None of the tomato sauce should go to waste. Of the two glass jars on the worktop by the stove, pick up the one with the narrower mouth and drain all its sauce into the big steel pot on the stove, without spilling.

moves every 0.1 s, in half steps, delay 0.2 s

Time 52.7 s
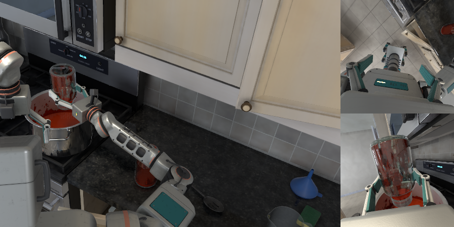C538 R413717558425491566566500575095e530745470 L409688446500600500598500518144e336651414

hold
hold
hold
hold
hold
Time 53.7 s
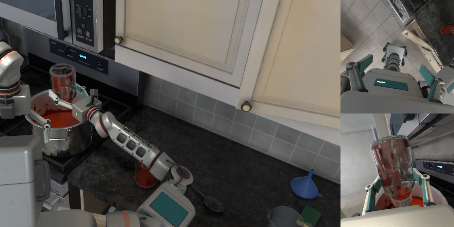C538 R413717558425491566566500575095e530745470 L409688446500600500598500518144e336651414

hold
hold
hold
hold
hold
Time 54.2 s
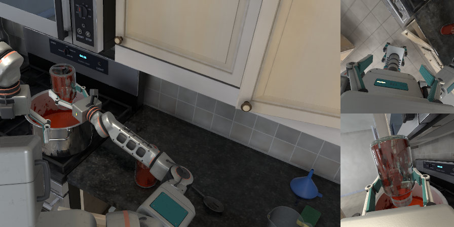C538 R413717558425491566566500575095e530745470 L409688446500600500598500518144e336651414

hold
hold
hold
hold
hold
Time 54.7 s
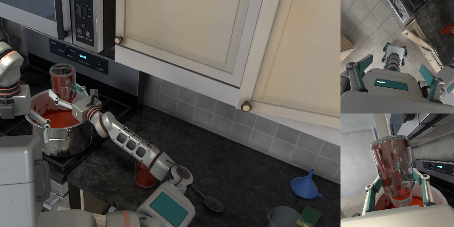C538 R413717558425491566566500575095e530745470 L409688446500600500598500518144e336651414

hold
hold
hold
hold
hold
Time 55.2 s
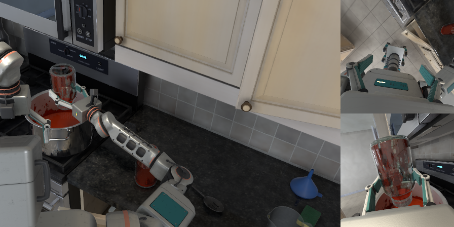C538 R413717558425491566566500575095e530745470 L409688446500600500598500518144e336651414

hold
hold
hold
hold
hold
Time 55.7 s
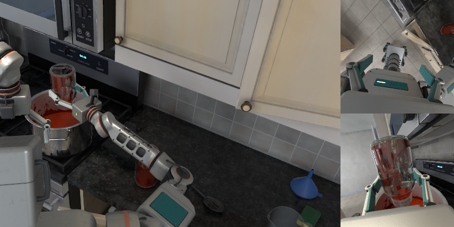C538 R413717558425491566566500575095e530745470 L409688446500600500598500518144e336651414

hold
hold
hold
hold
hold
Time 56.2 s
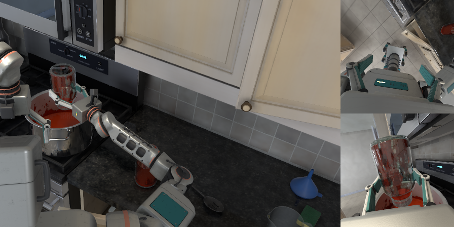C538 R413717558425491566566500575095e530745470 L409688446500600500598500518144e336651414

hold
hold
hold
hold
hold
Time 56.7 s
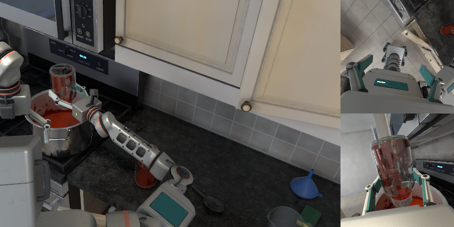C538 R413717558425491566566500575095e530745470 L409688446500600500598500518144e336651414

hold
hold
hold
hold
hold
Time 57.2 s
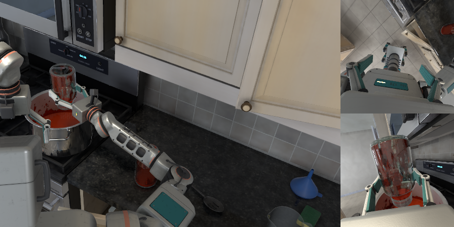C538 R413717558425491566566500575095e530745470 L409688446500600500598500518144e336651414

hold
hold
hold
hold
hold
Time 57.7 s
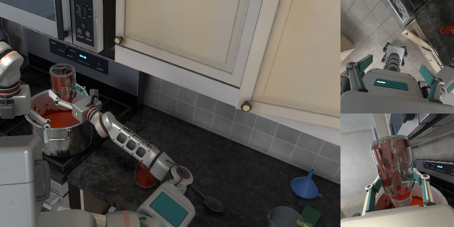C538 R413717558425491566566500575095e530745470 L409688446500600500598500518144e336651414

hold
hold
hold
hold
hold
